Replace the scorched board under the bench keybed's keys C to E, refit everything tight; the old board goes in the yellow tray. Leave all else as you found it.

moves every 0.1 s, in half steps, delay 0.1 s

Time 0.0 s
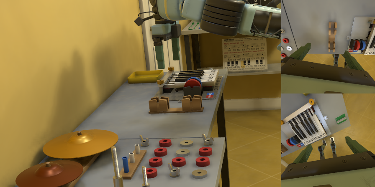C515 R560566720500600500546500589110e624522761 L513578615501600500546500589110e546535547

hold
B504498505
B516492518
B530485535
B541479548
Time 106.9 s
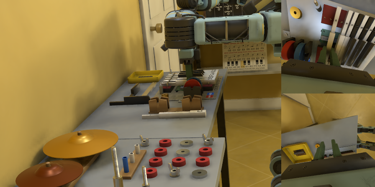C515 R544595751500600500597500475023e603542800 L534611680500600500525500597013e523552604

hold
hold
L500494500
L502470500
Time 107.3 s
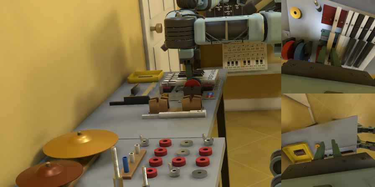C515 R544595751500600500597500475023e603542800 L534611680500600500525500597017e523552604

L500446492
L491440459
L482450422500500500509
L474474395
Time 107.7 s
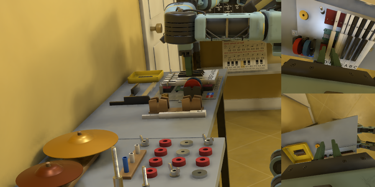C515 R544595751500600500597500475023e603542800 L533602677500600500525500597017e523547600

L471496384e525498385
L472504379
L472504377498500500500
L471506375
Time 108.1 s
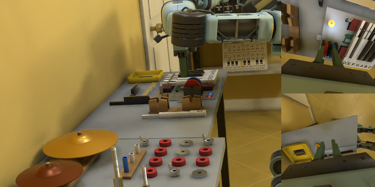C515 R544595751500600500597500475023e603542800 L527599653500600501525499597026e528546575

L472506377
L472506377e569508400
L472506377e572506413
L472506381e573508424
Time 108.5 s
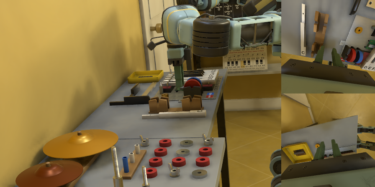C515 R544595751500600500597500475023e603542800 L519601622499600501525500597026e545550547

L475514393
L482528430
L490536467
L496524491
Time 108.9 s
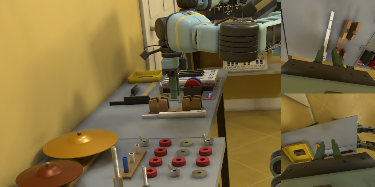C515 R544595751500600500597500475023e603542800 L515605603500600501525500597026e555553538

L500508498
hold
hold
L499516502
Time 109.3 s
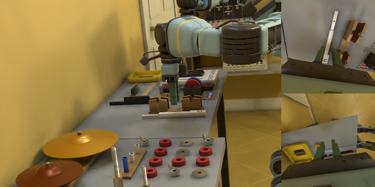C515 R544595751500600500597500475023e603542800 L514607603500600500525500597026e555553538

L499534502
L500536500500500498500
L500530500
L500526500
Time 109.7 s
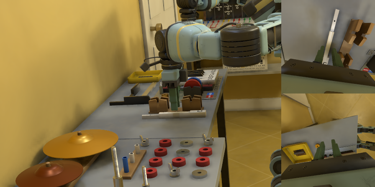C515 R544595751500600500597500475023e603542800 L514613603500600500525500597026e554555538

L500524500
L500514500
hold
hold
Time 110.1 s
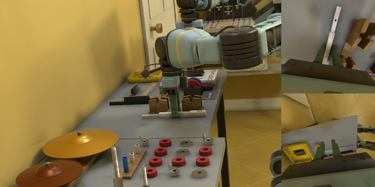C515 R544595751500600500597500475023e603542800 L514617603500600500525500597026e554556538

L500500500500500500474
hold
hold
hold
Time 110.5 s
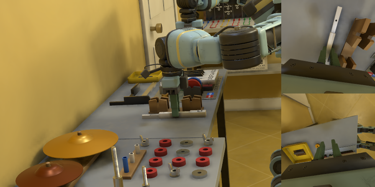C515 R544595751500600500597500475023e603542800 L514617603500600500525500597013e554556538

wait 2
L500470500
L501440504
L506422527
L515424556e464468531
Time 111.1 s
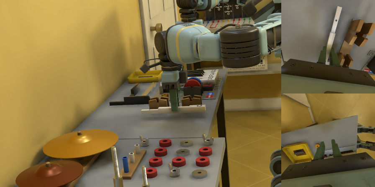C515 R544595751500600500597500475023e603542800 L515609604500600500525500597013e553554539

L521446592e444468550
L527472615
L529486625500500500500
L529488625
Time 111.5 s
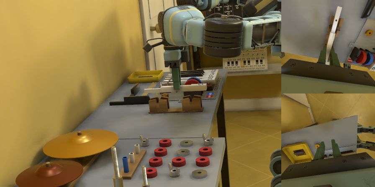C515 R544595751500600500597500475023e603542800 L520599624500600499525501597013e539548554

L531490624e436478603
L531488624
L529486625
L528492621
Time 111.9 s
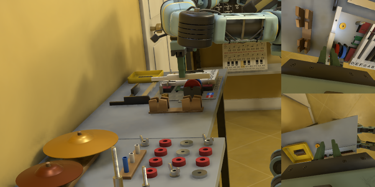C515 R544595751500600500597500475023e603542800 L526596648500600499525501597013e530545572

L528510611
L523532591e483506588
L512544553
L502544516
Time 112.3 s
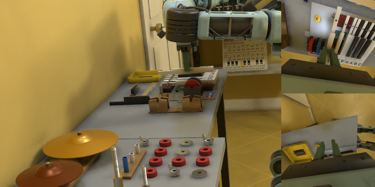C515 R544595751500600500597500475023e603542800 L532599672500600499525501597013e524545596

L500532498
L499514496
L498504500
hold
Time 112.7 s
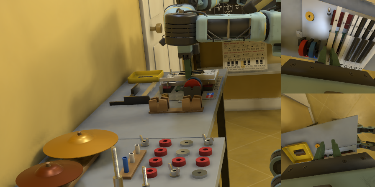C515 R544595751500600500597500475023e603542800 L532605674500600500525500597013e523548598

hold
hold
L501500498
L501502496500500502500
L499504496
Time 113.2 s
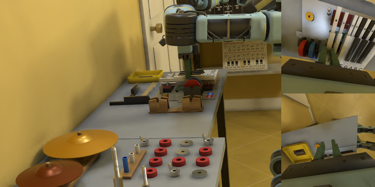C515 R544595751500600500597500475023e603542800 L532606674500600500525500597013e523548598

L500508498
L500510500
L500512500
L500510500
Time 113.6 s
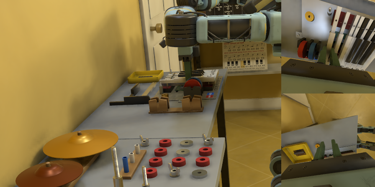C515 R544595751500600500597500475023e603542800 L532608673499600500525500597013e523549597

L500510500
L500510500
L500510500
L500510498
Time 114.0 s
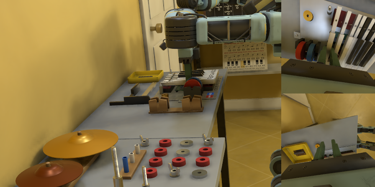C515 R544595751500600500597500475023e603542800 L532610673499600500525500597013e523551597

L500512498
L500512498
L500512498
L500514498
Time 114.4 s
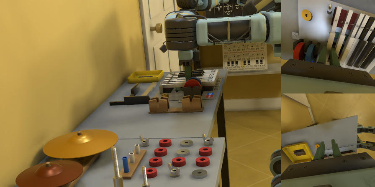C515 R544595751500600500597500475023e603542800 L532612673500600500525500597013e523552597

hold
L500500500500500500500
L500500498
hold
hold
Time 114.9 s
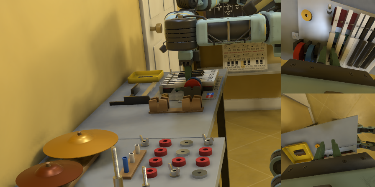C515 R544595751500600500597500475023e603542800 L532612673500600500525500597013e523552597

hold
hold
L500500498499500502510
L500500498499500502504
hold
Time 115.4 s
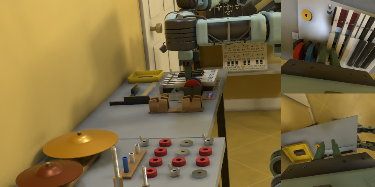C515 R544595751500600500597500475023e603542800 L532612673499600500525500597023e523552597

hold
L500494500
L500470500
L491448504500492500500
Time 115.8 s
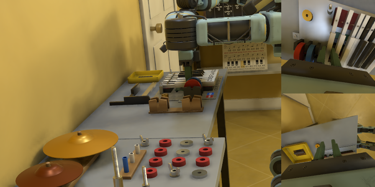C515 R544595751500600500597500475023e603542800 L532611673499600500525501597017e523551597

L458446514502462500500
L423462524502432500507
L398482530502410500500
L385496535500400500500e499494549
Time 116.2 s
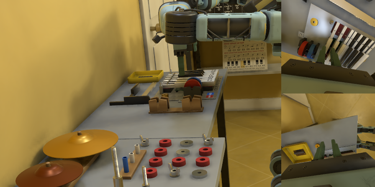C515 R544595751500600500597500475023e603542800 L521601677499600500490500599024e523547601

L381504536500396500500e500498562
L383504535502398501500e502500569
L394506531502408501500
L406502528501418504500
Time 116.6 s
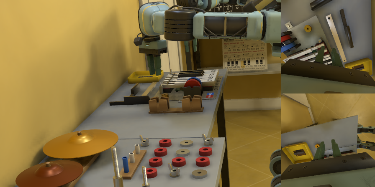C515 R544595751500600500597500475023e603542800 L496601685500600500424500565024e524547616

L425510523500434502500
L446516517500454502500
L469518509500474502500
L488512503
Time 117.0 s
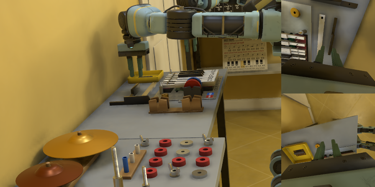C515 R544595751500600500597500475023e603542800 L481603689500600500404500527024e527549628

hold
L500500500
hold
L499508502
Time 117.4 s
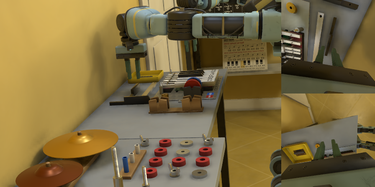C515 R544595751500600500597500475023e603542800 L481604690499600500403499525024e527549628

L499526502
L499536504
L499534504
L499530502
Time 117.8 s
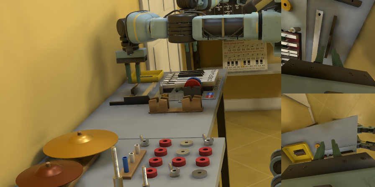C515 R544595751500600500597500475023e603542800 L480610690499600500403499525024e527552629

L498526500
L500520500
hold
hold
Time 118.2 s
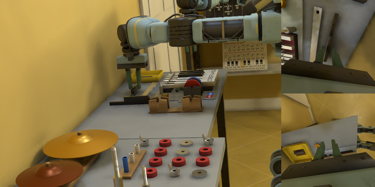C515 R544595751500600500597500475023e603542800 L480615690499600500403499525024e527555629

hold
L500500500500500500476
hold
hold
hold
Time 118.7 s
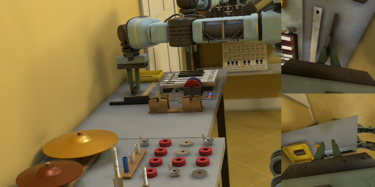C515 R544595751500600500597500475023e603542800 L480615690499600500403499525011e527555629

hold
hold
L502476500
L508454498500504500500
L536446496500530500500
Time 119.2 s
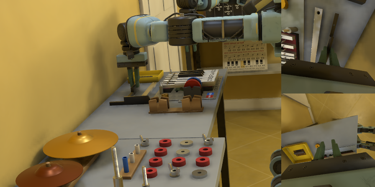C515 R544595751500600500597500475023e603542800 L481610690499600500403499526010e527552628

L566452493500560500500
L588462490500580500500
L600472489498590499500
L606476490498594499500
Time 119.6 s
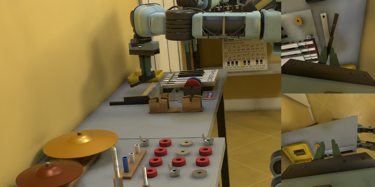C515 R544595751500600500597500475023e603542800 L496602688498600500425498566010e525548618

L606476490498594499500
L608478489498594499500e500482473
L606480490498592499500
L592496491498582499500
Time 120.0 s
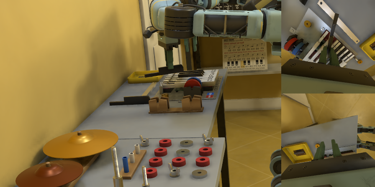C515 R544595751500600500597500475023e603542800 L519597686498600500486500599010e524544610

L572516493498566499500
L542530496500538498500
L514534499
L502524500
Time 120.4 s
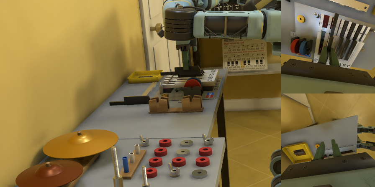C515 R544595751500600500597500475023e603542800 L532601684499600500525500597010e523547608

L500512502
hold
L500502500
hold
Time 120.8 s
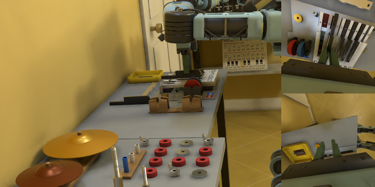C515 R544595751500600500597500475023e603542800 L532603684499600500525500597010e523548608

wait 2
L502502500
L502506500500502498500
L502508500
L500510500500500500500
L500510500
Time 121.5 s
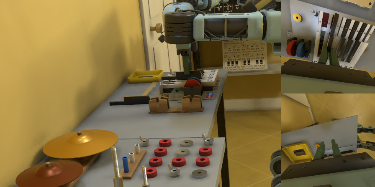C515 R544595751500600500597500475023e603542800 L532604684500600500525500597010e523549608

L500510500
L500510500
L500510500
L500510500
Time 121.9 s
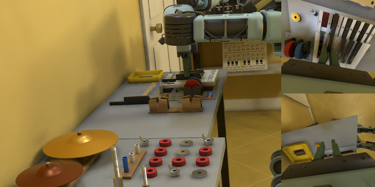C515 R544595751500600500597500475023e603542800 L532606684500600500525500597010e523550608

L500510500
L500512500
L500512500
L500512500
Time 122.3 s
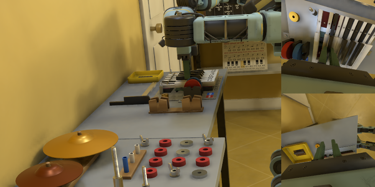C515 R544595751500600500597500475023e603542800 L532609684500600500525500597010e523551608

L500512500
hold
L500500500
hold
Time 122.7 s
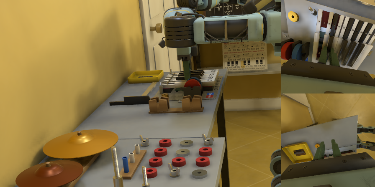C515 R544595751500600500597500475023e603542800 L532609684500600500525500597010e523551608

hold
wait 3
L500500500500500500510
L500500500500500500508
hold
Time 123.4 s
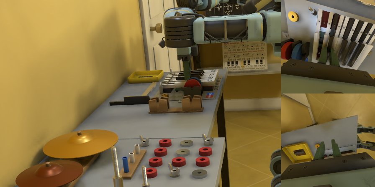C515 R544595751500600500597500475023e603542800 L532609684500600500525500597011e523551608

hold
L500484498
L500456498
L478444487
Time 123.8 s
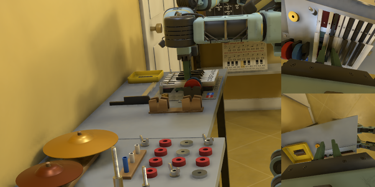C515 R544595751500600500597500475023e603542800 L532608684500600500525500597018e523551608

L442456464
L411478445500500500506
L399500435
L394514432
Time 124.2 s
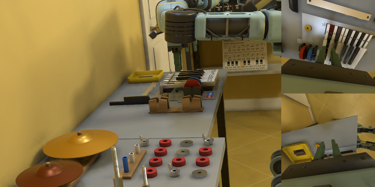C515 R544595751500600500597500475023e603542800 L518599676500600500525500597024e523548598

L392518431
L392518431
L394518434
L409516443
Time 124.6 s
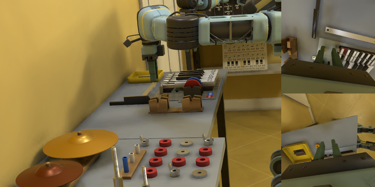C515 R544595751500600500597500475023e603542800 L497602663500600500525500597024e524550591

L432510456e500498498
L459506475
hold
L498502499500498500500
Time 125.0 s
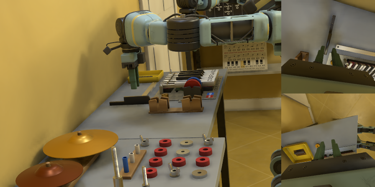C515 R544595751500600500597500475023e603541800 L481605653500600500525500597024e524551590

hold
hold
hold
Re500506500 L500516502
